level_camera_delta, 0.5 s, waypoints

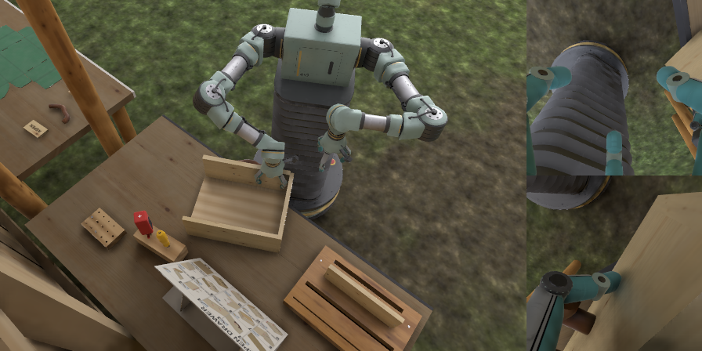R 63 1307 786, 3 99 13, -24 13 -96, 57, tips 0 0 138, 46 28 148, -45 31 148. L 270 1178 791, -1 100 -1, -54 -1 -84, 90, tips 0 53 147, 46 -27 146, -46 -26 147. Base. Camera 2141, 2 86 52, 100 -2 0

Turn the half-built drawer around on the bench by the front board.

R563494419499535500510t500527472i497493495m499483494 L500500501500500500501t500500500i500500501m500500500 B500500500
